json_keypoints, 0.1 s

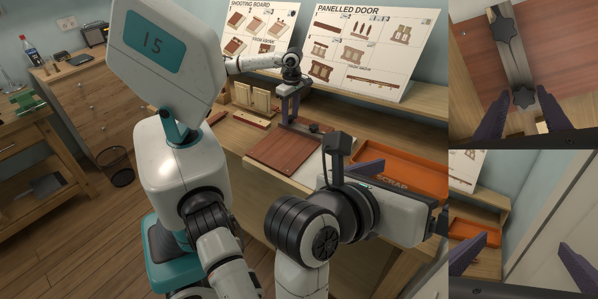R 375 -405 1238, 95 13 -29, 22 -92 33, 128. L 530 206 938, 0 0 -100, -95 -31 0, 49. Base. Camera 31 -559 1562, 19 74 -65, 93 -35 -13
{"right": {"points": [260.8, -419.9, 1272.9, 358.2, -336.9, 1213.8, 391.1, -472.8, 1262.2]}, "left": {"points": [530.2, 205.5, 1058.5, 497.3, 195.2, 938.4, 563.4, 216.6, 938.6]}, "base": [0.0, 0.0, 0.000]}

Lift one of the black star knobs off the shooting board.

{"right": {"points": [260.7, -420.0, 1273.0, 358.1, -336.9, 1213.9, 391.0, -472.8, 1262.3]}, "left": {"points": [529.9, 205.4, 1058.7, 496.1, 212.4, 938.6, 564.3, 199.0, 938.7]}, "base": [-0.1, 0.0, 0.000]}
